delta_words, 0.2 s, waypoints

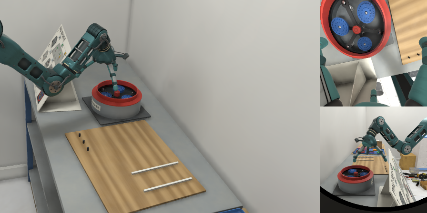R -149 771 1556, 0 100 0, -41 0 -91, 148, tips 0 -108 135, 94 54 137, -95 55 137. Base. Camera 945, 7 49 87, 99 -13 0

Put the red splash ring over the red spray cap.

done
